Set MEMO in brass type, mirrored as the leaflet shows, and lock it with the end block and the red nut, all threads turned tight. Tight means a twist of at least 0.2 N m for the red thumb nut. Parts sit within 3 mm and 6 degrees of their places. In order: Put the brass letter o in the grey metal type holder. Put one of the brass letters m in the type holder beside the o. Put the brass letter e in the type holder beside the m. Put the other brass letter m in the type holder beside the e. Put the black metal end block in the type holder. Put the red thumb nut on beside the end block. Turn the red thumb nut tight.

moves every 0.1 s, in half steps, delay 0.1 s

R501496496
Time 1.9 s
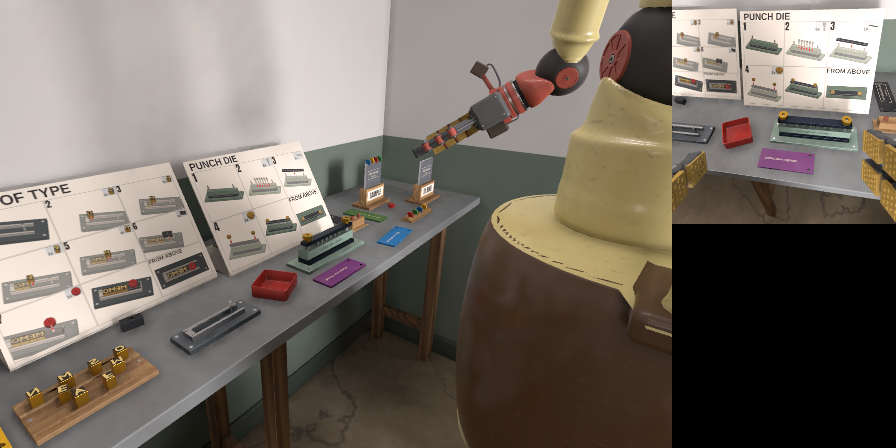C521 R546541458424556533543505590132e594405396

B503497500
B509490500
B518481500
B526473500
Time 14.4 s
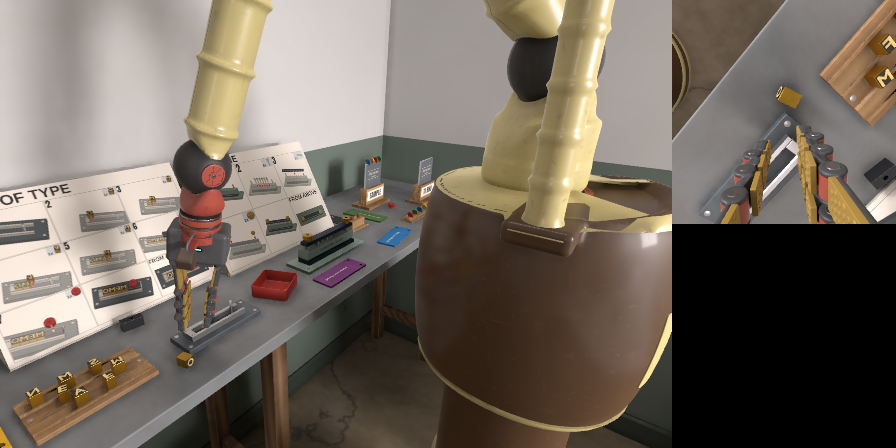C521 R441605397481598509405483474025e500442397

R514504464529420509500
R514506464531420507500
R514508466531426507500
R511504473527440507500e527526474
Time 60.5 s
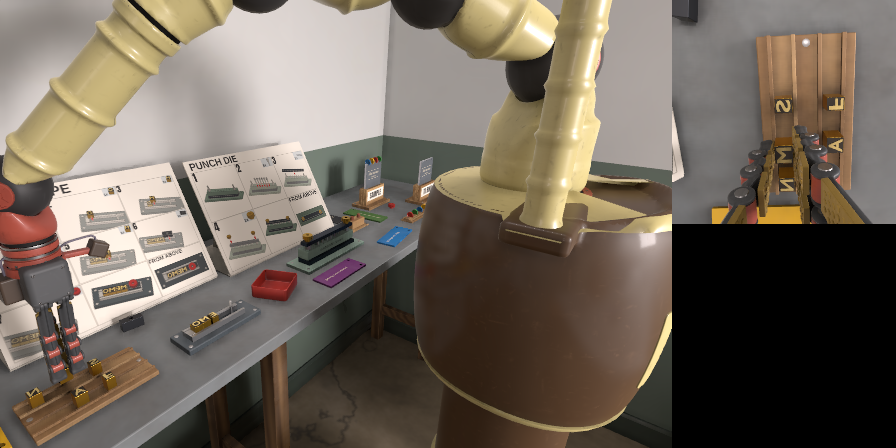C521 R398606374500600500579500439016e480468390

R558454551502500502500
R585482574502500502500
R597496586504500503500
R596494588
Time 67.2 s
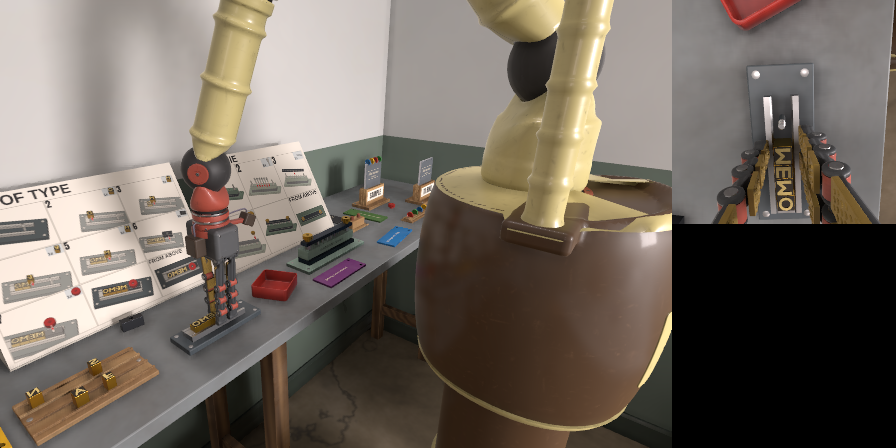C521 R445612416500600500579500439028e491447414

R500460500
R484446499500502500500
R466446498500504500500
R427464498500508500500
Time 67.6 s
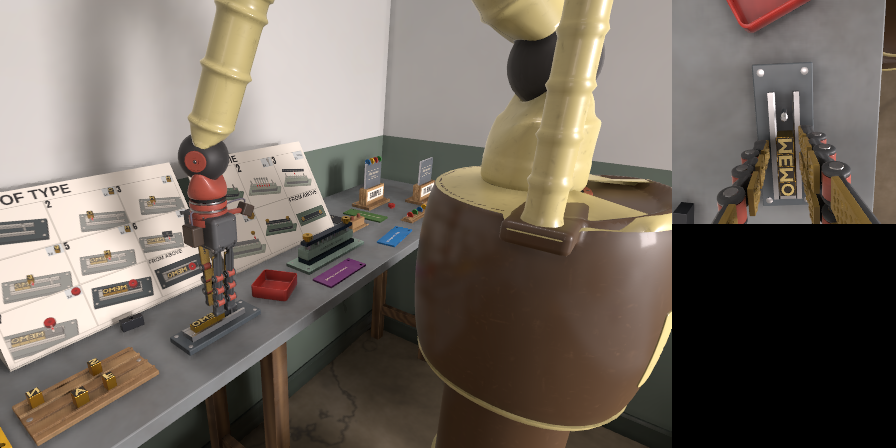C521 R443604416499600500579500438028e494441414

R397492498500512498500
R381506497500514498500
R381506497500512500500
R395502498500512502500
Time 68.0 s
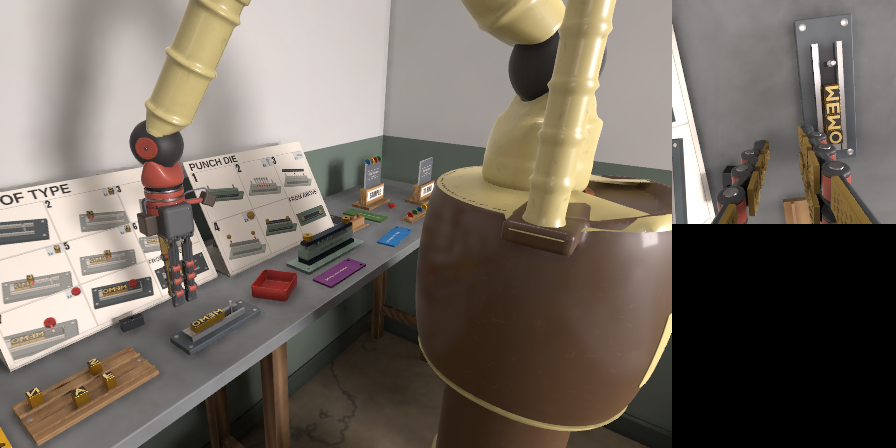C521 R420603415501600500573499432028e485453413

R413502499499510504500
R445510501499506504500
R474518499499504504500
R494514501
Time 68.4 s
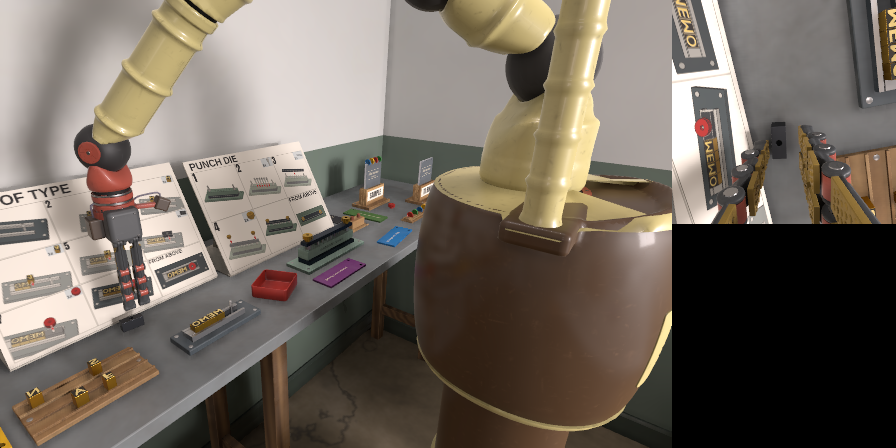C521 R404604415501600500569499428028e481462413

hold
hold
hold
R504514501
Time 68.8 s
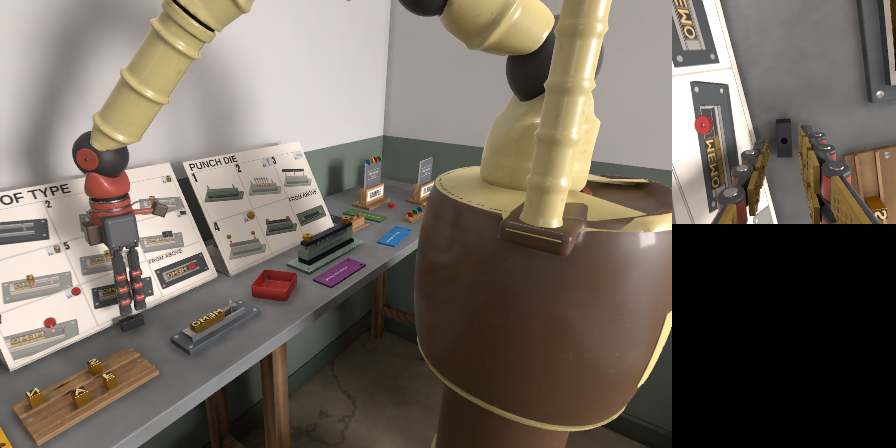C521 R402607415500600500568500427028e480464413

R502530500
R504536501
R500528500
R504518499
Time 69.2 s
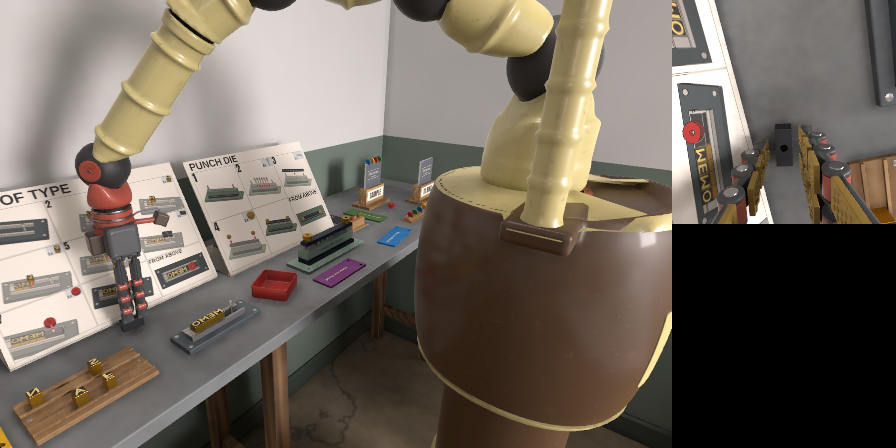C521 R402613415500600500568500427028e478470413

R504506499
R504498501
hold
hold
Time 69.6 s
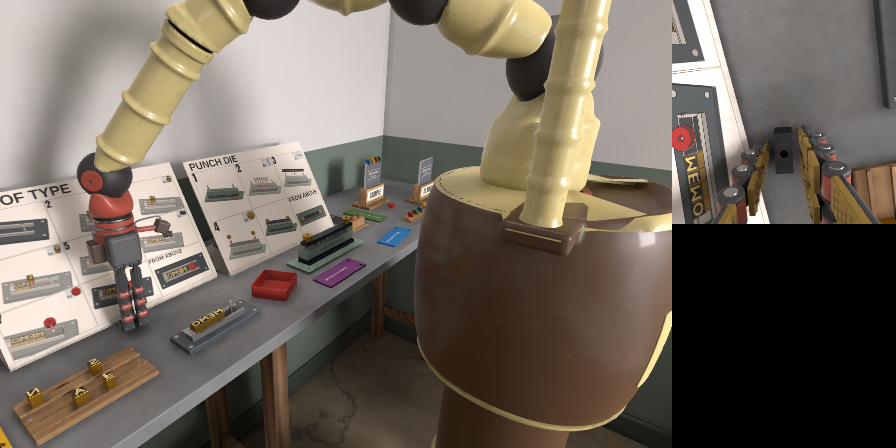C521 R403616415500600500568500427028e478471413

R502496500500500500481
hold
hold
hold
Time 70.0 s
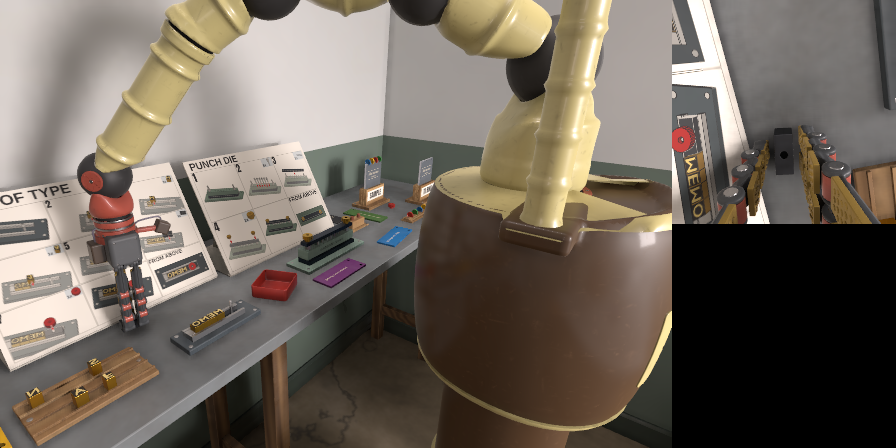C521 R402616415500600500568500427028e478471413

hold
hold
hold
hold
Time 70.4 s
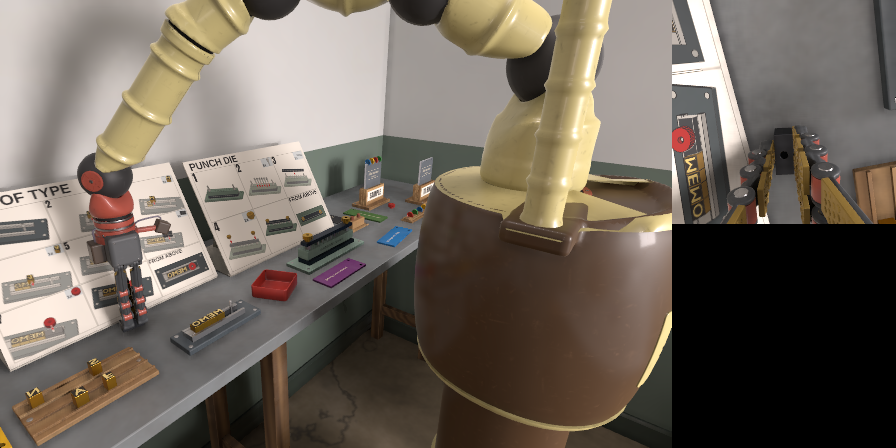C521 R402616415500600500568500427017e478471413

hold
hold
R502478500
R504458501
R504432501
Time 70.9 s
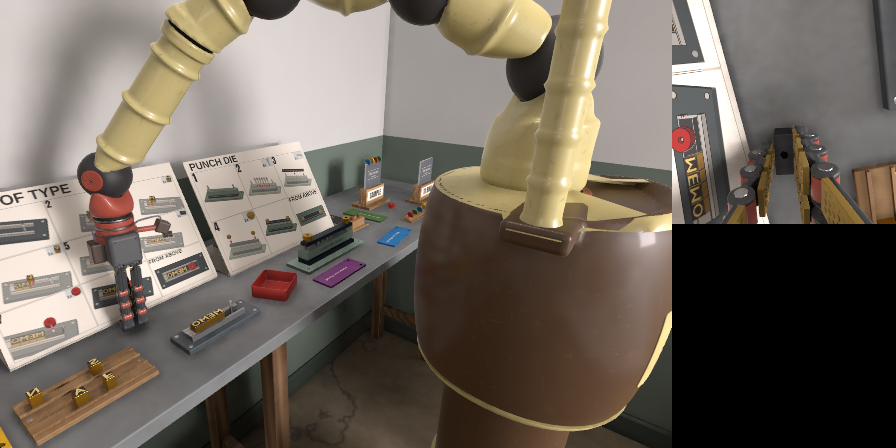C521 R402613415500600500568500427017e479468413

R514422502500498500500
R541430507500496500500
R577452511500492498500
R603476516500490498500
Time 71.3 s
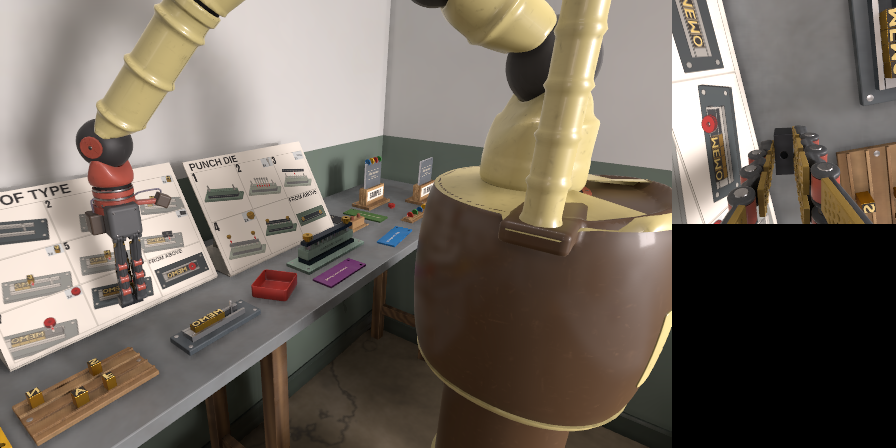C521 R408600416499600500570501428017e485453414

R615490518500490498500
R623498517500488498500
R621496517500488498500
R611498517500490498500
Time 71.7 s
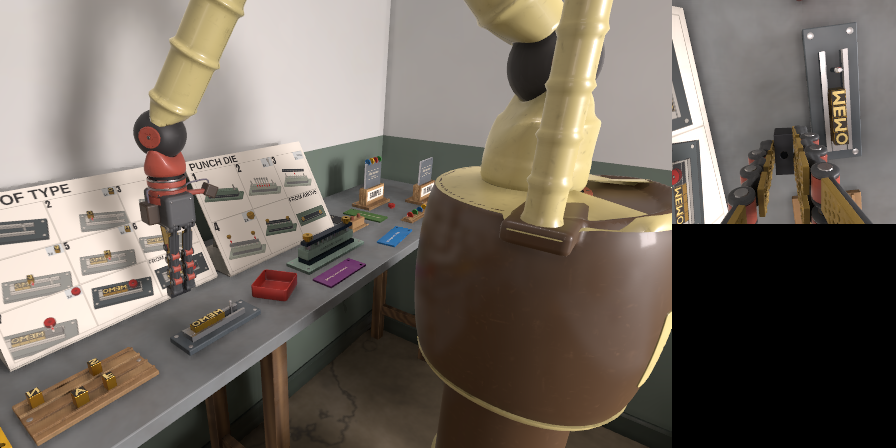C521 R433598420499600500576501435017e494440416

R595502514500492498500
R563512509500494498500
R530520505
R510516502
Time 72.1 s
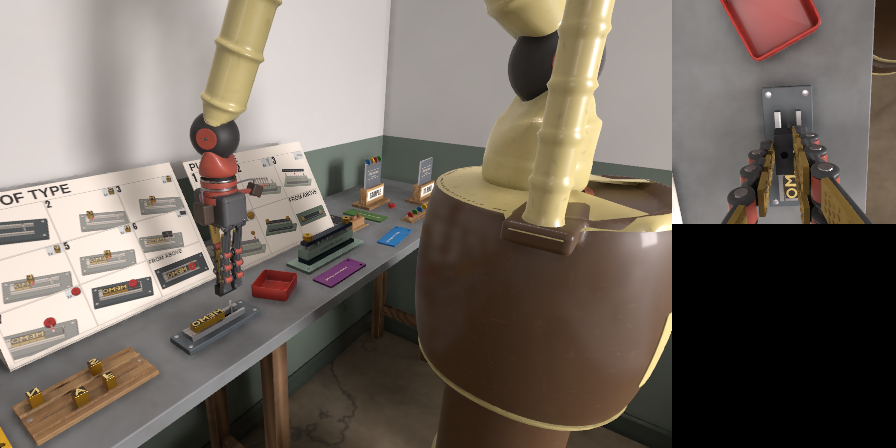C521 R450600422499600500579501439017e498438418

hold
hold
hold
hold
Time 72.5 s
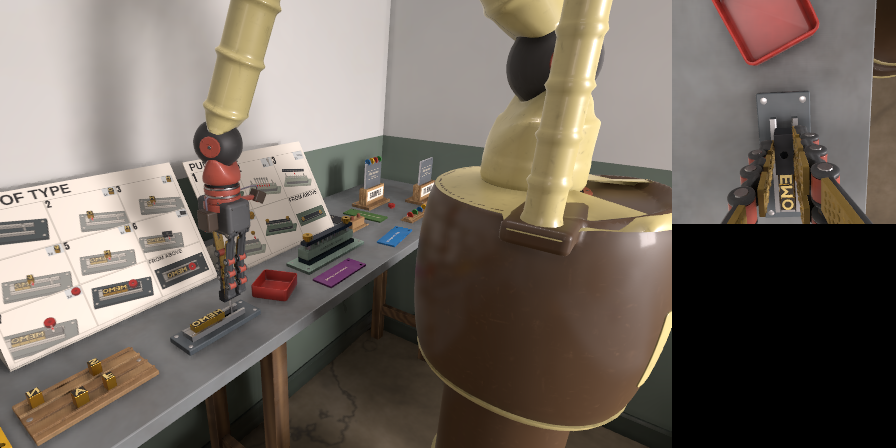C521 R450602422500600500579500439017e497438418

hold
R500496502
hold
hold
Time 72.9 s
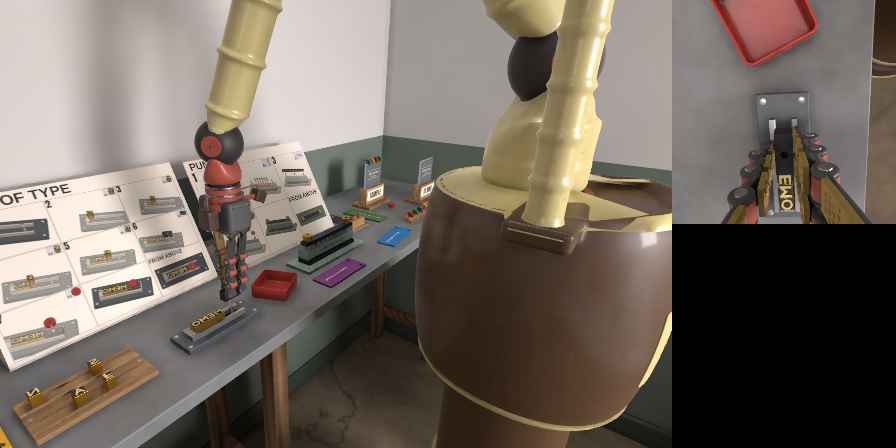C521 R450602423500600500579500439017e497438418

hold
hold
R502498498
R502502498498500498500
R502506498
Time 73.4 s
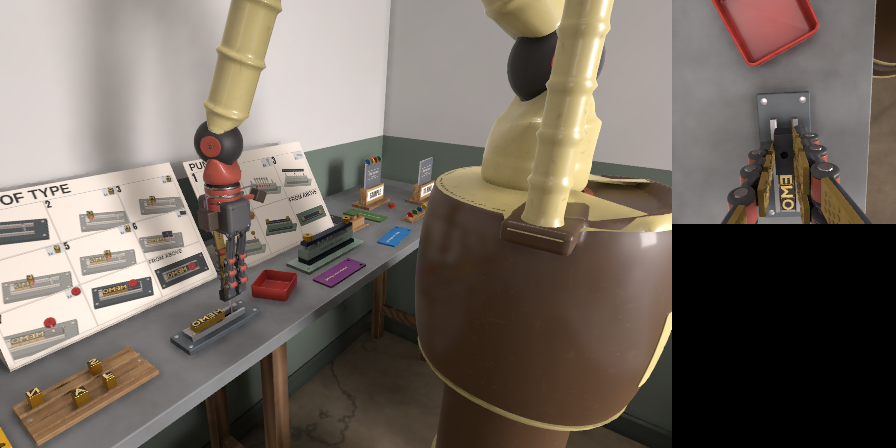C521 R450602422500600500579500439017e497439418

R504508501
R504506503498500500500
R503504505494500501500
R503506505492500501500
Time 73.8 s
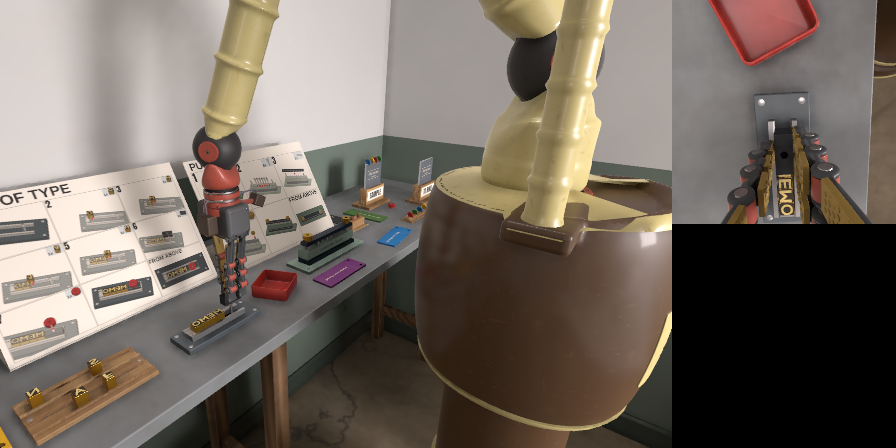C521 R450605422501600498579498439017e496441420

R503508505492500499500
R503508505494500499500
R504508503
R504508501504500501500
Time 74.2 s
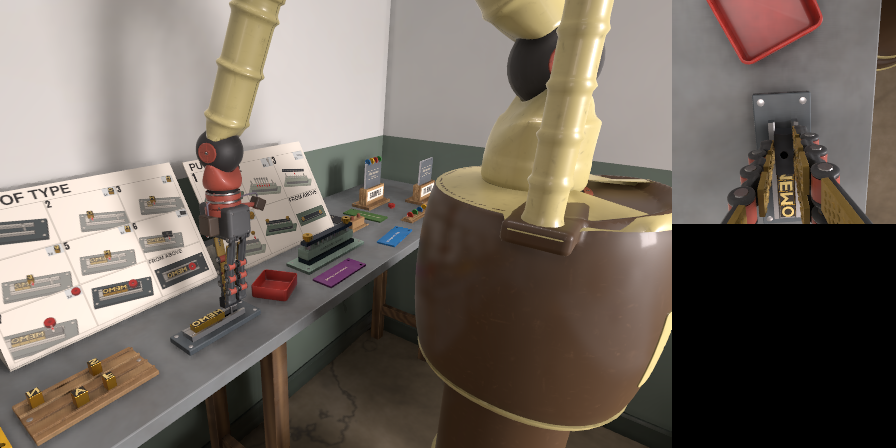C521 R450607423501600492579494439017e495443422

R504508499512500500500
R505508497514500500500
R505508497
R504508499
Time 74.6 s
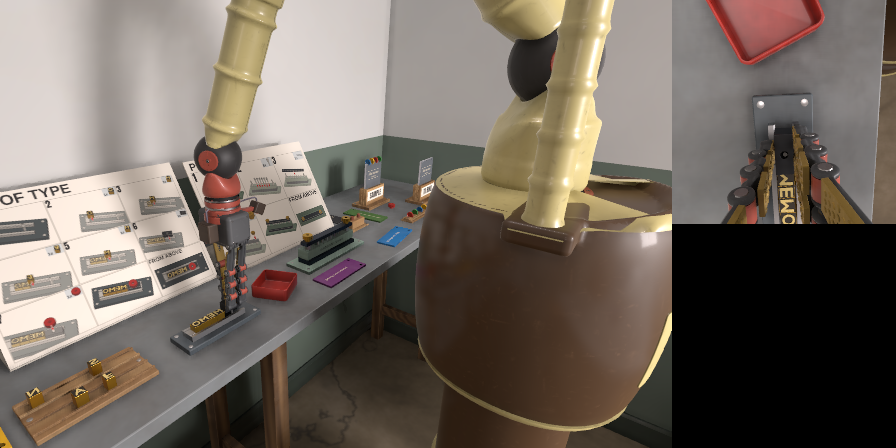C521 R450609422501600500579499439017e493445419

R504506501
R504506501
R504506501
R504504499
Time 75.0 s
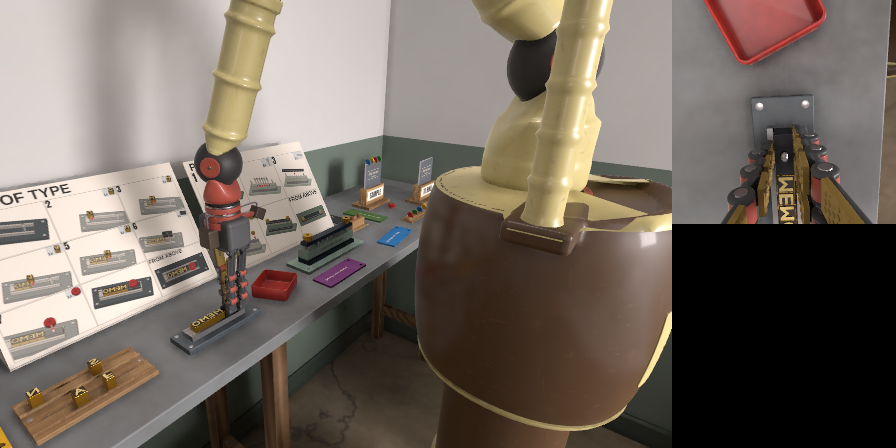C521 R450612422501600499579499439017e492447419

R504500501
hold
hold
R504498501500500500519
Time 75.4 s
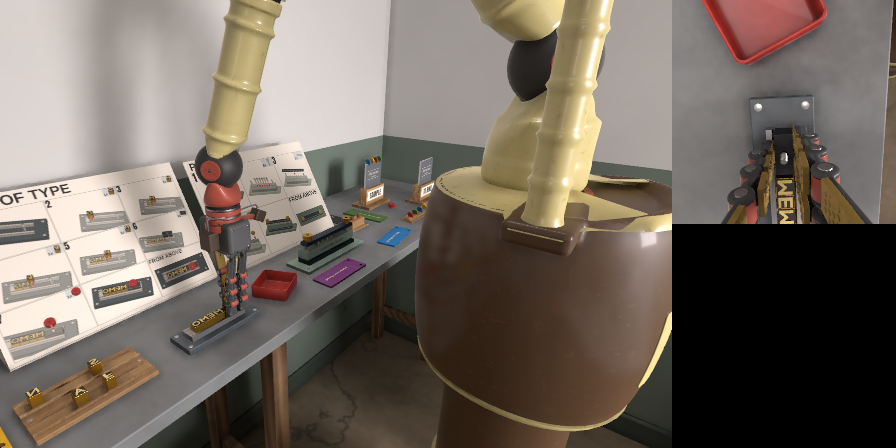C521 R450612422501600499579499439017e492447419

hold
R502496500
hold
R502498500
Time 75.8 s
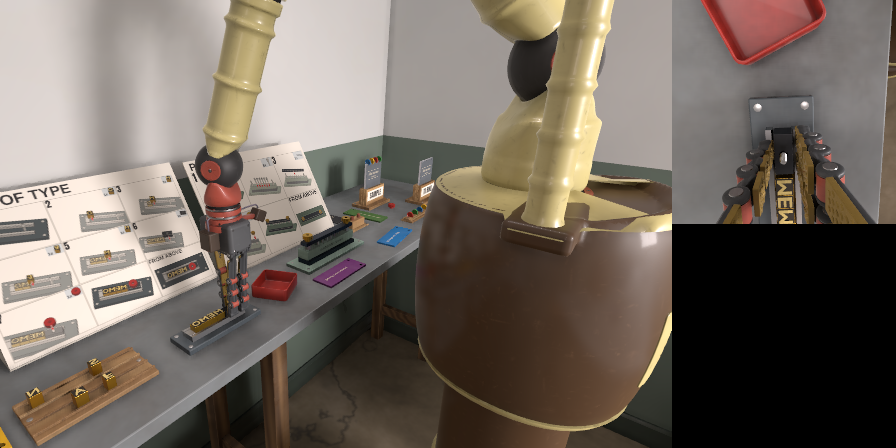C521 R450612422501600499579499439026e492447419

hold
hold
hold
R502478500
R502454500
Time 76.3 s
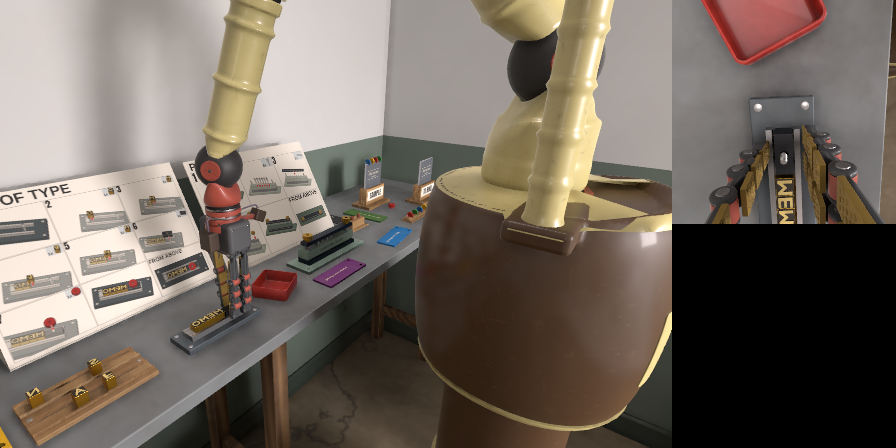C521 R450612422501600499579499439035e493446419

R502428500
R508414503502500500500
R508406510504500501500
R511408516506500503500
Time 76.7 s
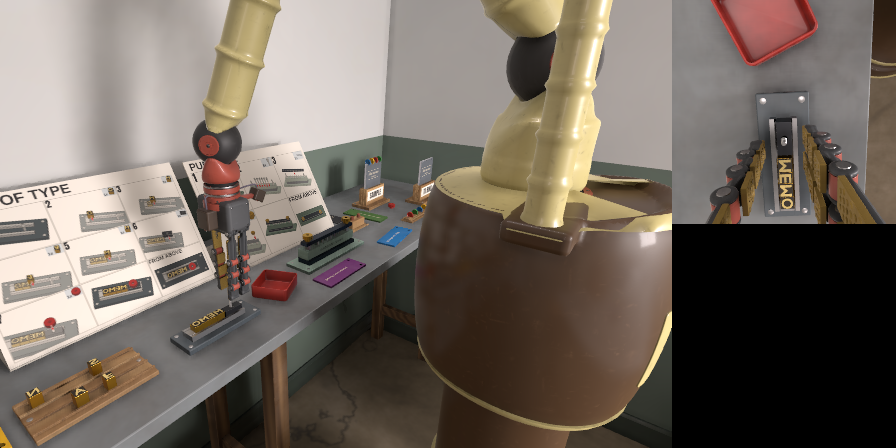C521 R450597423500600501579500439036e501432418

R518412525508498503500
R524416537511498504500
R535420557519500505500
R546428575527500509500
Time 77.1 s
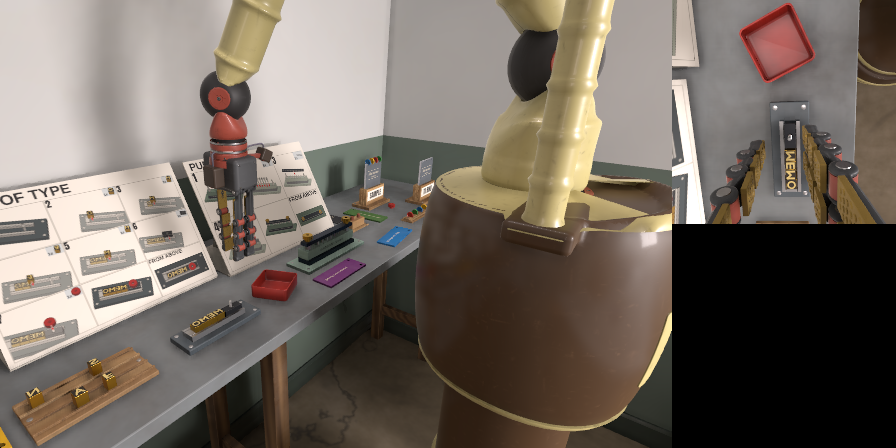C521 R454578430496600508579507440036e515419418

R556442587532500512500
R561456594534500514500
R564466600536500514500
R563472604538500515500
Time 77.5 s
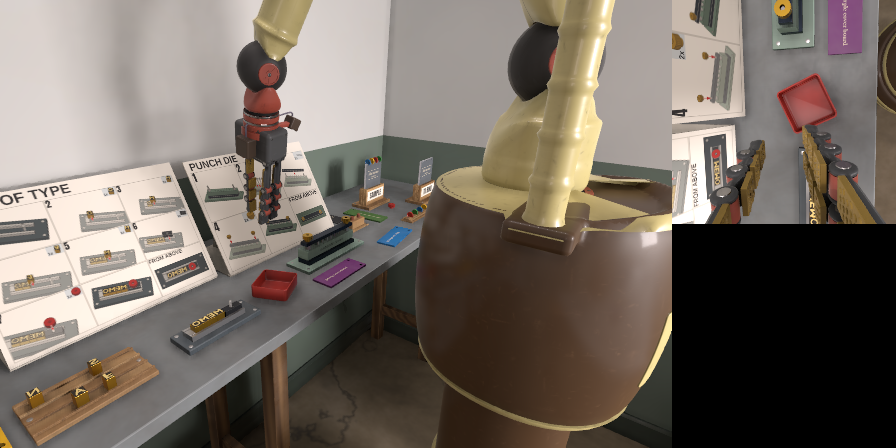C521 R466567449487595530578528444036e532412419

R565474607538500513500
R568474609538500513500
R570476610539502511500
R574482610535502508500
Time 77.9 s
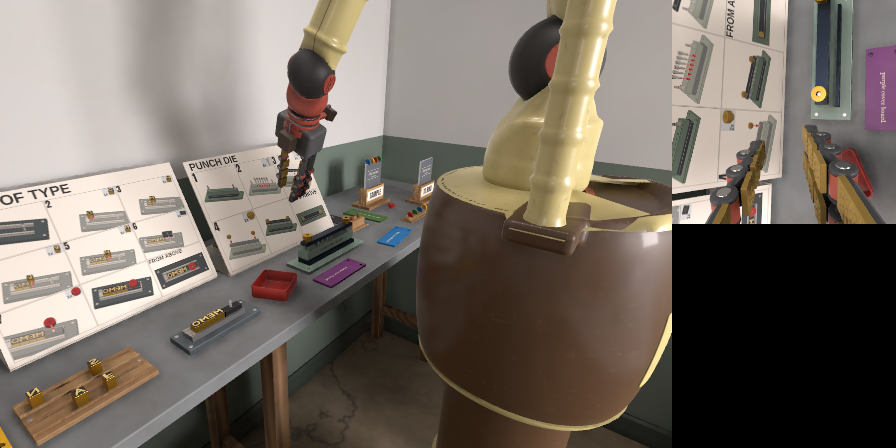C521 R480562472478582554574549455036e550418420

R575486608530502503500e540526515
R576488609528502501500
R579492607525504496500
R581496605519506493500
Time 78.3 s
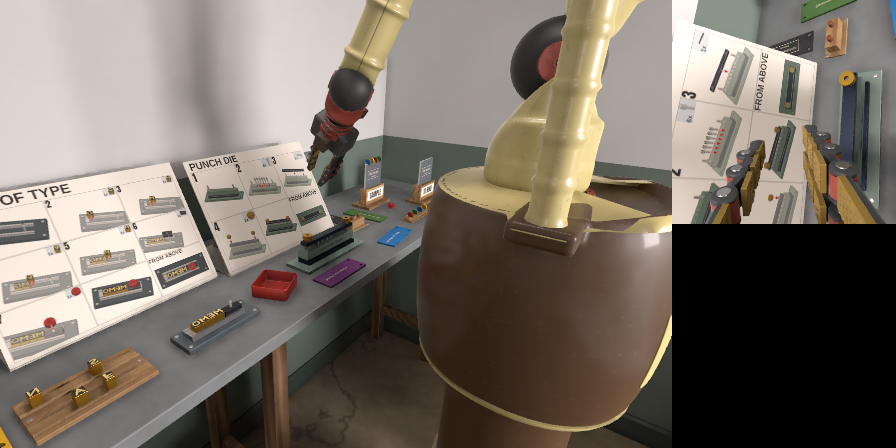C521 R493560493477570568573559465036e558422422

R583502604516508489500
R586506602513508486500
R586510602509508483500
R586514600507510481500
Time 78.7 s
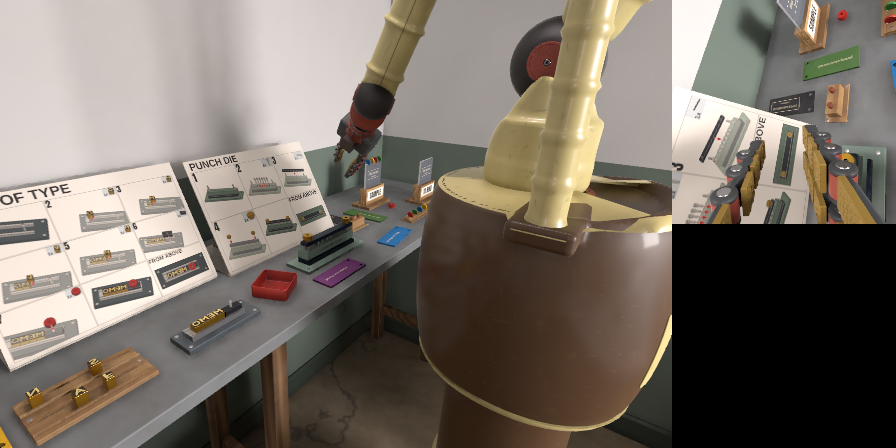C521 R512561518486563577576556468036e562427431

R586518600503510480500
R582520602498510479500
R578526603491508482500
R574534602486508485500
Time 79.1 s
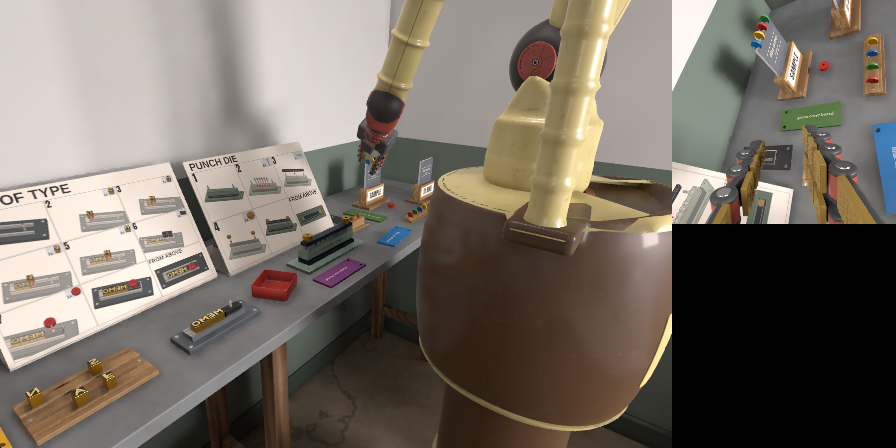C521 R530565540499564577582545463036e561431445

R568540601482506489500
R560544600475504492500
R548542586475502494500e501522600
R533536567478502498500e503524578
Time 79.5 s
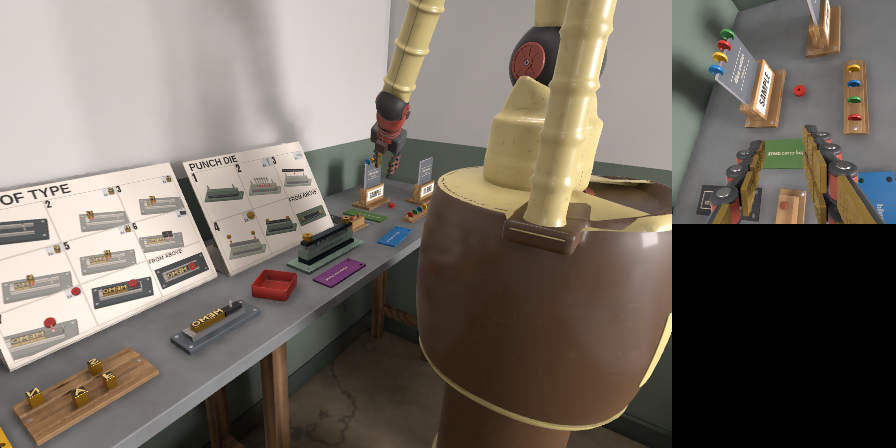C521 R543574562507575565583532454036e561435466

R522528550480500501500
R518524546480500501500
R517524544482500501500
R512522539484500501500
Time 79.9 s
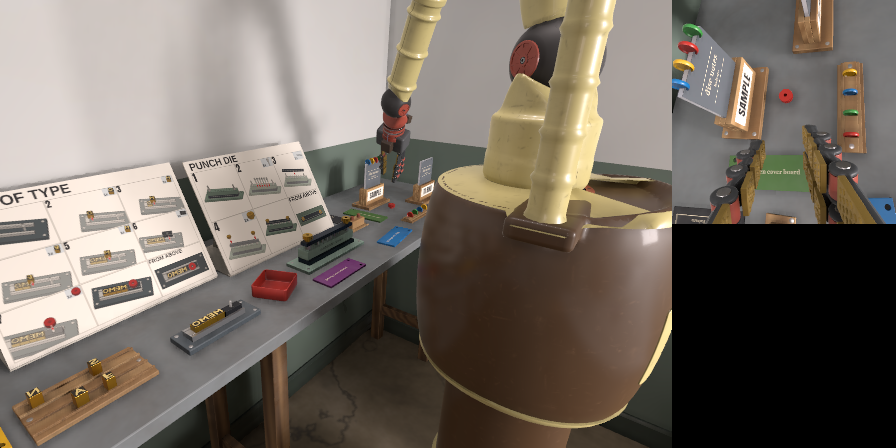C521 R548582574508585552583523449036e561435484

R511518530486500502500
R509516528486500502500
R511514528486500502500e503520553
R509518530486500502500
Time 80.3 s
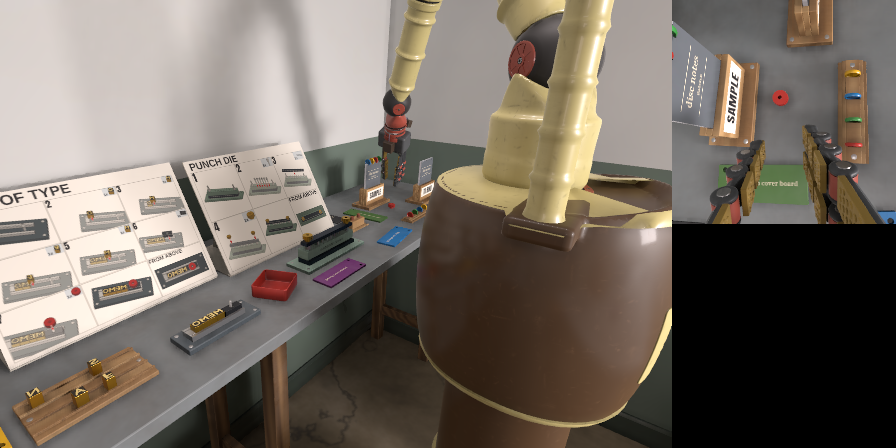C521 R551587581507591541583518447036e561436498

R511516532485500504500
R512522537481500503500
R511526541479498504500
R511528544477498504500
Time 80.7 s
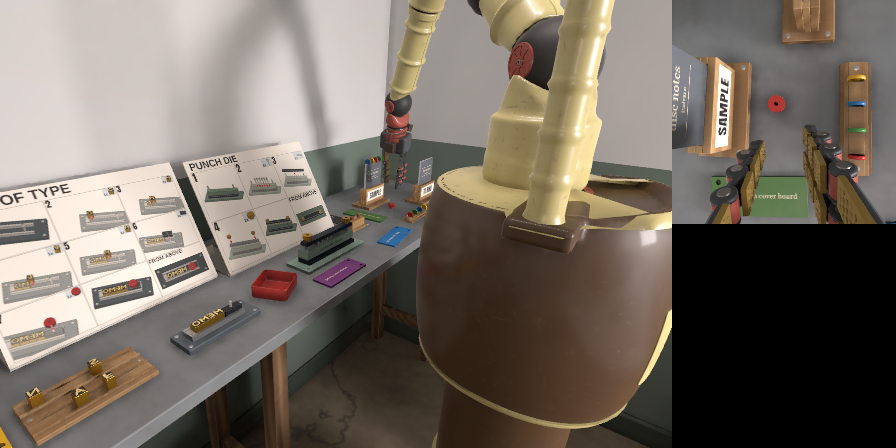C521 R553593589505596528582512444036e564445507

R511528542477500504500
R512534545475500504500
R513542551473498505500
R511544542479498504500
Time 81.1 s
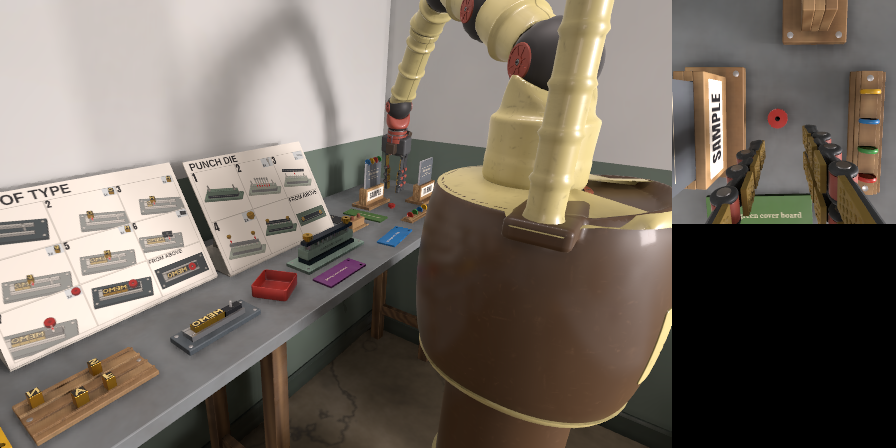C521 R555601599502600508582503443036e568465516

R508540522489500502500
R504526503498500502500
hold
R499496496
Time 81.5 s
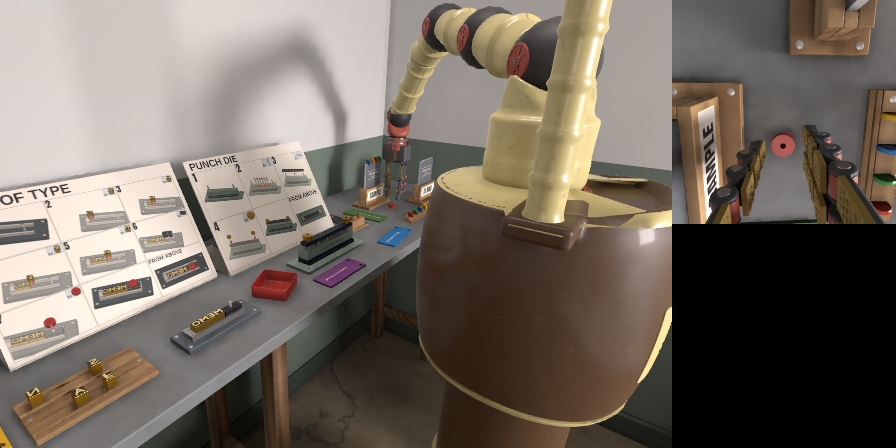C521 R557609604500600499583500444036e569476519

hold
R500498498
hold
hold
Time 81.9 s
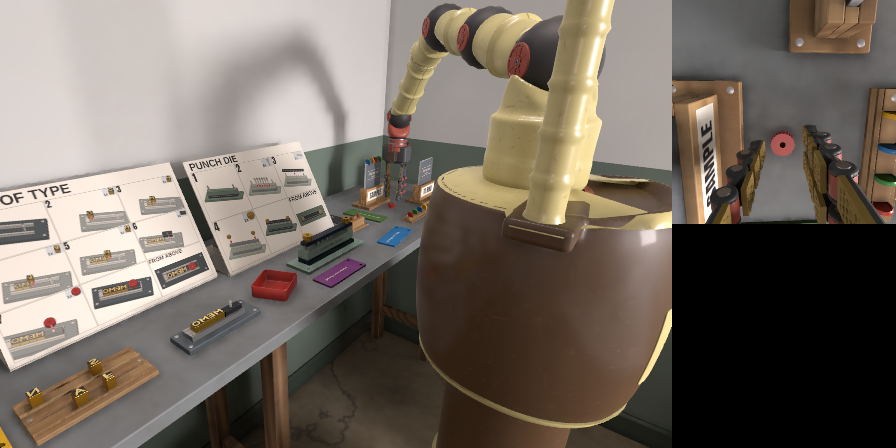C521 R557609604500600500583500444036e569477519

R499494496
R499494494
hold
hold
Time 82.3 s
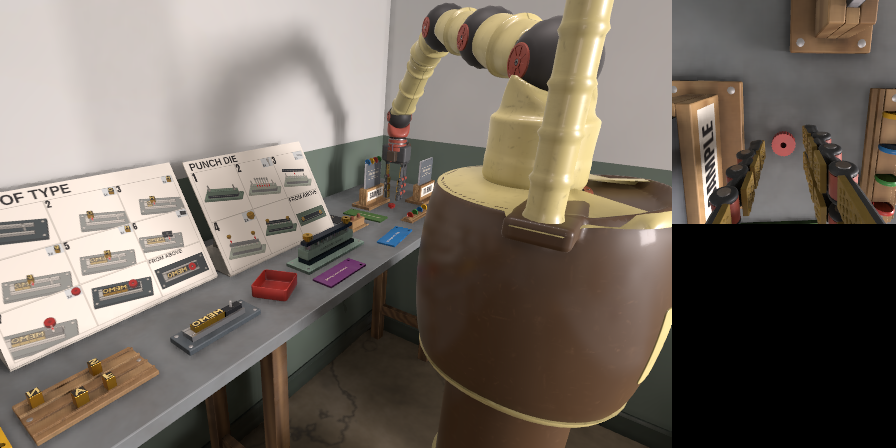C521 R556609604500600500583500444036e569476519

hold
R497510493
R493524491
R493530491
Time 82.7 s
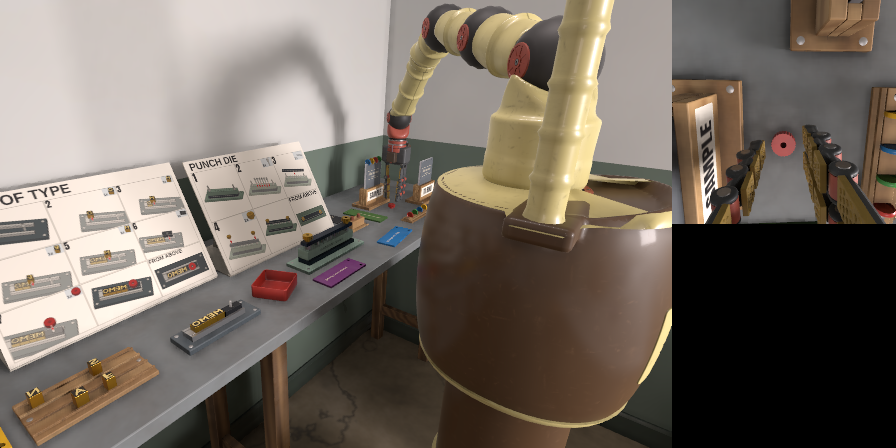C521 R556612603500600500583500444036e568478519

R497526495
R501518496500502500500
R501508496
hold
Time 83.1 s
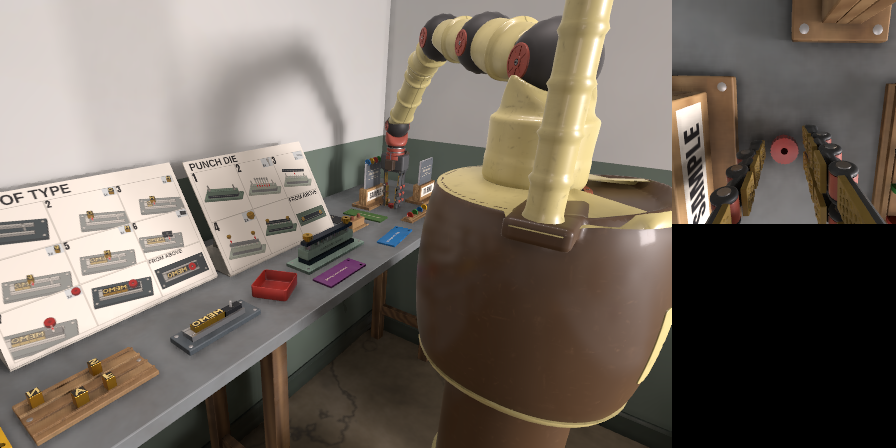C521 R555616603500600500582500443036e568482520

hold
R501496496500500500478
hold
hold
hold
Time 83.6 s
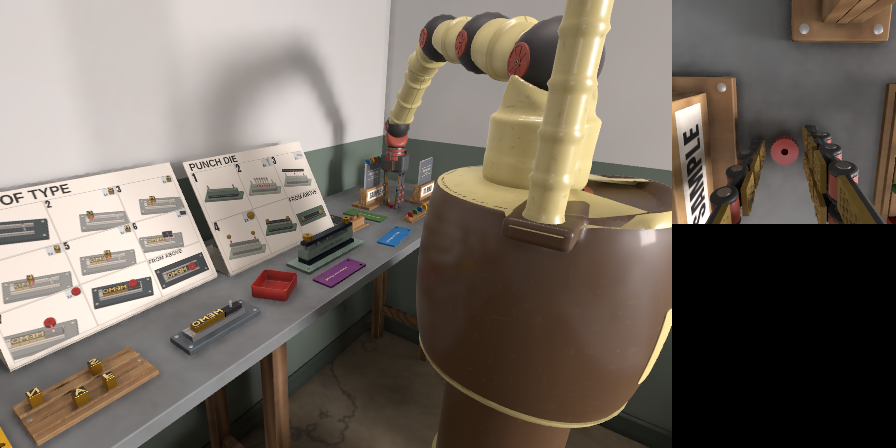C521 R555617603500600499582500443035e568482520

hold
hold
hold
hold
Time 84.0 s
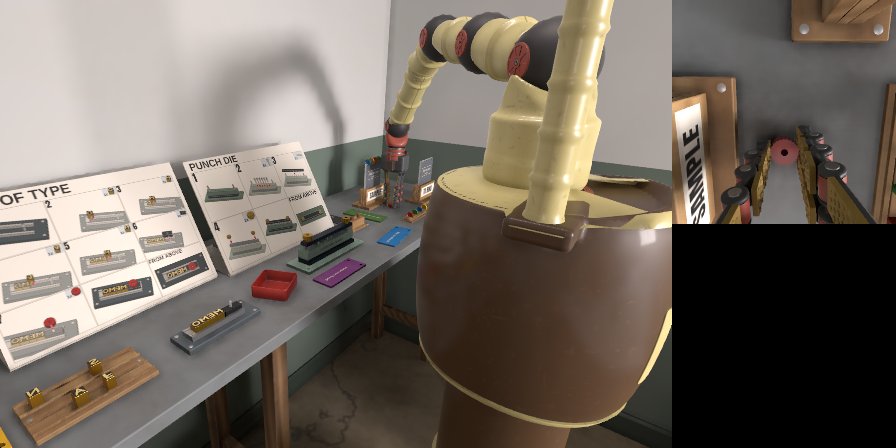C521 R555617603500600499582500443024e568482520

hold
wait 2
R501494496
R501494494
hold
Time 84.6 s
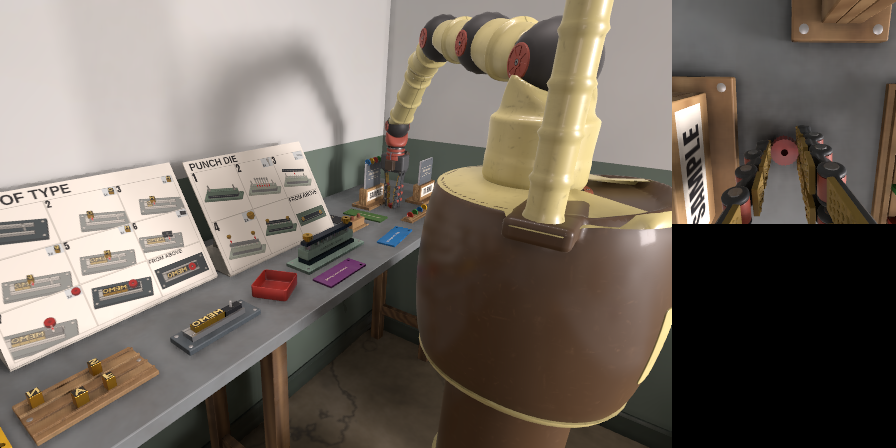C521 R555617603500600499582500443023e568482520

hold
hold
R500476498
R501454496502500500500
R499426494504498499500
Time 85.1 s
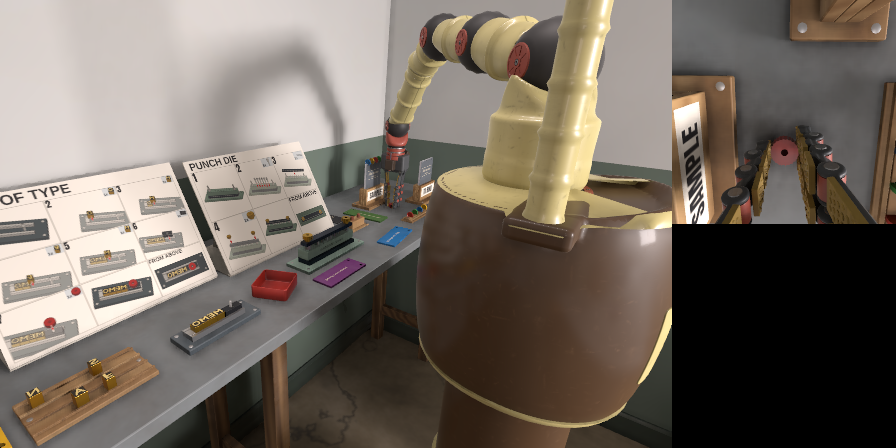C521 R555614603500600500582500443023e568478519

R498416486507498497500
R496416475519494495500
R497428461530490491500
R494438452534490490500
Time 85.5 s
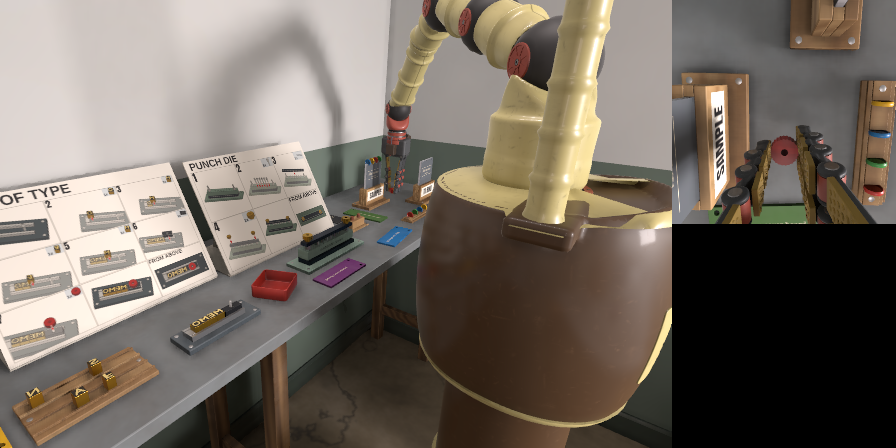C521 R555598599502599511584504446023e566455512

R493450460528492491500
R495464469522494492500
R496470475520494491500
R496470475519494493500
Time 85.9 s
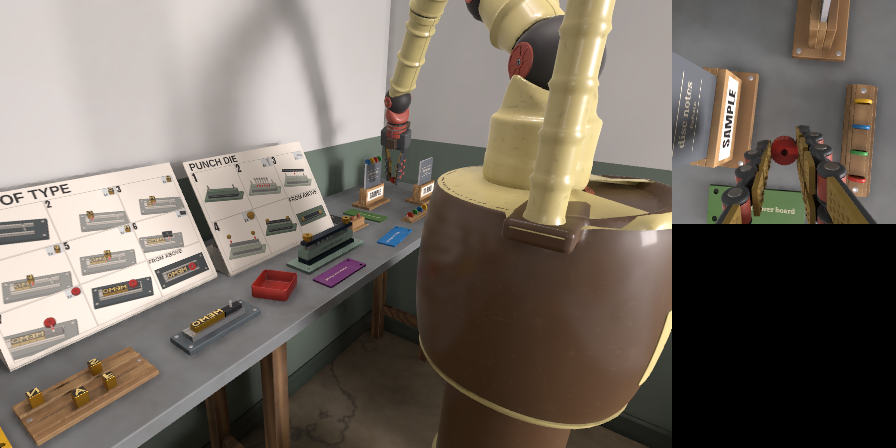C521 R554589592507594532588509453023e563441503

R495468473519494493500
R495468469519494493500
R494468466520494491500
R491468460520492491500
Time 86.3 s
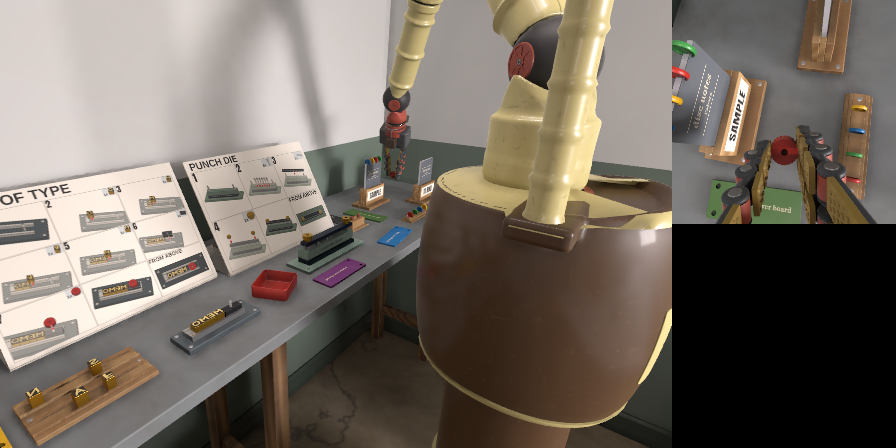C521 R553582587510588546590511459023e561435494

R488468455520492491500
R488468455522492492500
R488468455522490492500
R481466446522488490500
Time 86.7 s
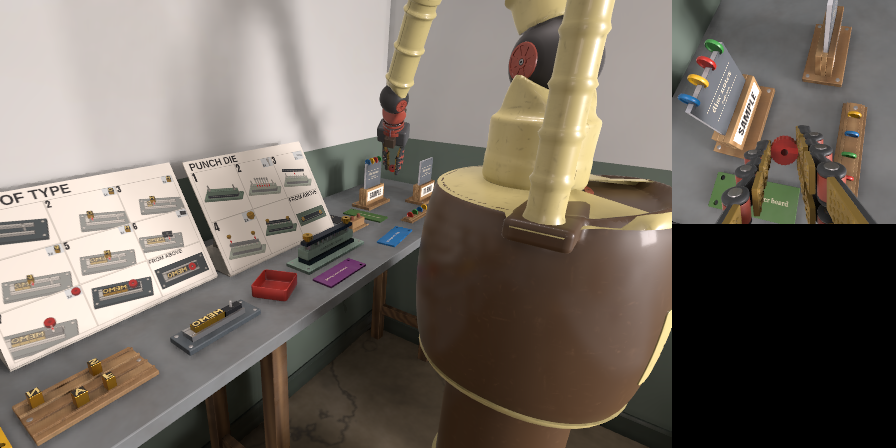C521 R550575579512579561594511466023e560434478

R468460427522484488500
R456458413520480487500
R444462401516476489500
R435468395512474490500
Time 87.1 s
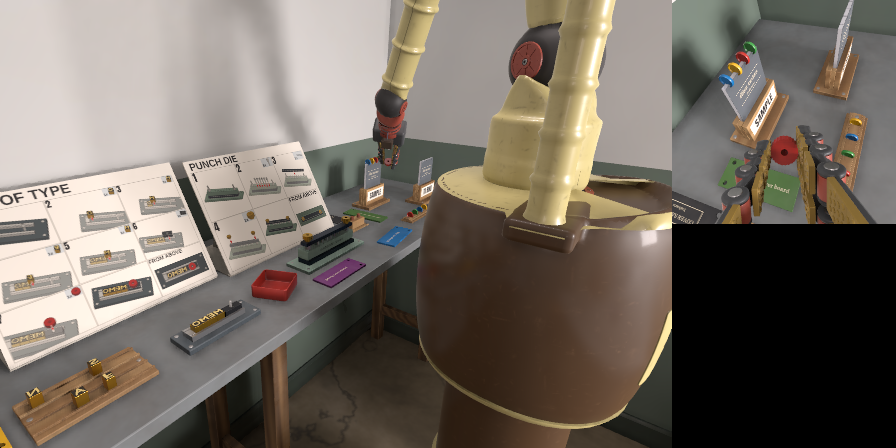C521 R543568565510568572597508478023e559431465

R429476394506472491500
R425482396501470494500
R423486395499470496500
R425488396497470495500
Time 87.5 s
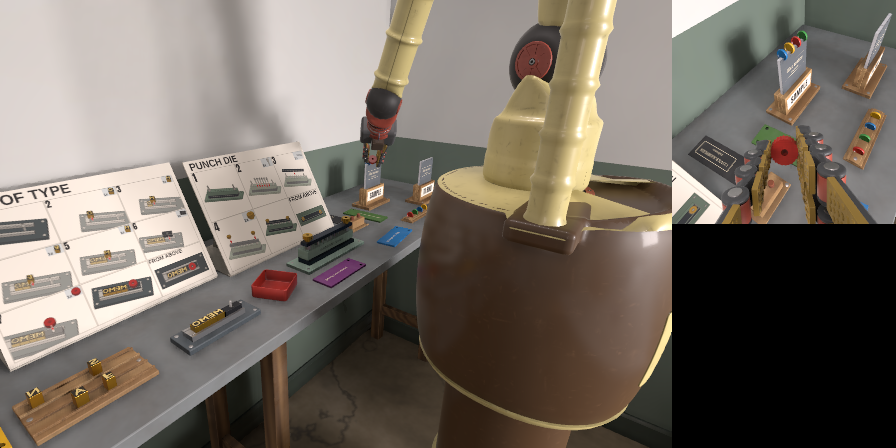C521 R525562540497563578600502502023e556425446

R423490395497470495500
R423490395499468496500
R423490395501468496500
R423492395501470496500
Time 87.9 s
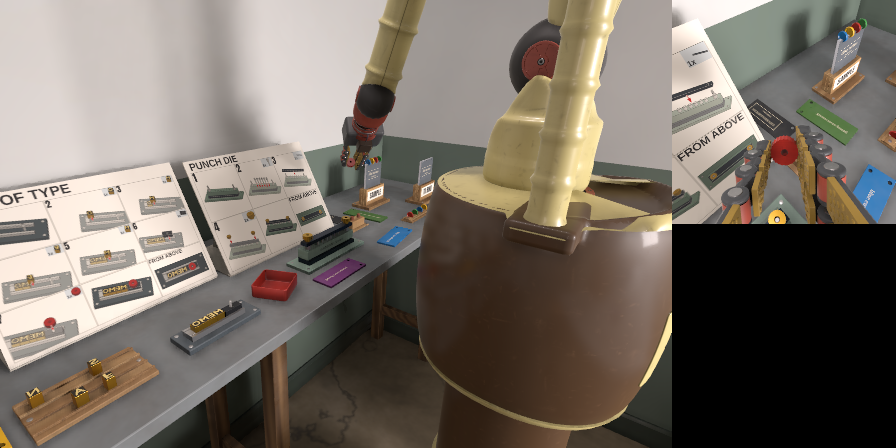C521 R508560518483563576597498524023e554421435

R425496396499470494500
R425500396497470491500
R427508394496470487500
R429516394493472484500
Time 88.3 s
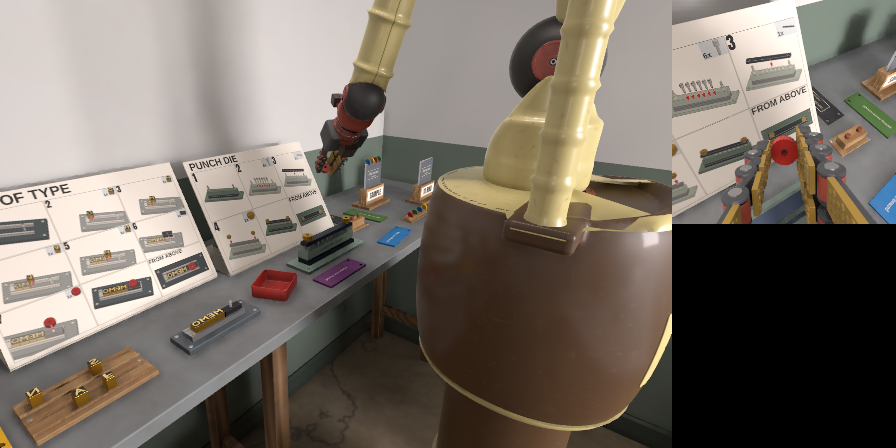C521 R491560495470564571590493544023e548419426

R433526393489474482500
R435532393483474479500
R437542394480472474500
R441548394477472472500
